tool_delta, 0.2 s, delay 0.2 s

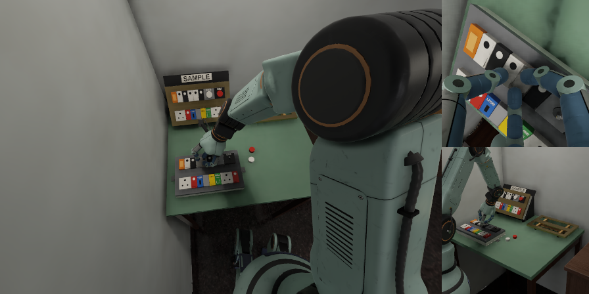R -72 605 297, -43 89 -13, 89 44 9, 17, tips 0 -18 147, 14 7 145, -14 7 145. Base. Camera 666, 0 87 50, 100 0 0

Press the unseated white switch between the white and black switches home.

R499498499499499501577t500490500i542539501m463537502 B500500500
